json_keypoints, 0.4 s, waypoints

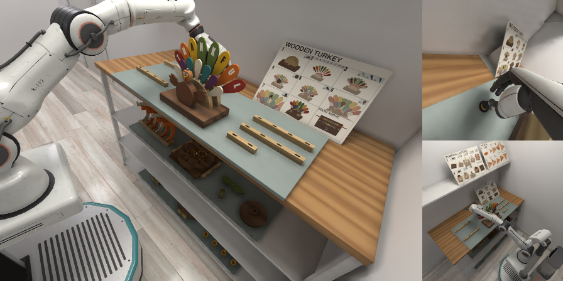R 847 109 937, 5 -6 -100, 63 -77 7, 26, tips 20 70 171, 30 117 178, 6 117 178, -14 57 94, -30 56 85. Base. Camera 245 -550 1297, 54 54 -65, 78 -62 12
{"arm": {"points": [841.3, 116.3, 1056.8, 832.5, 126.9, 935.5, 861.2, 91.7, 938.8], "thumb": [20.5, 70.2, 171.1], "index": [30.2, 116.9, 177.7], "middle": [5.7, 117.1, 178.0], "ring": [-14.3, 57.1, 94.0], "little": [-30.2, 55.6, 84.5]}, "base": [0.0, 0.0, 0.000]}

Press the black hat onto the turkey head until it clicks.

{"arm": {"points": [841.5, 116.7, 1056.5, 830.5, 130.0, 934.9, 863.7, 89.4, 938.8], "thumb": [17.5, 54.2, 175.1], "index": [30.2, 107.7, 177.7], "middle": [5.8, 107.6, 178.0], "ring": [-14.4, 57.1, 94.1], "little": [-30.4, 55.7, 84.1]}}
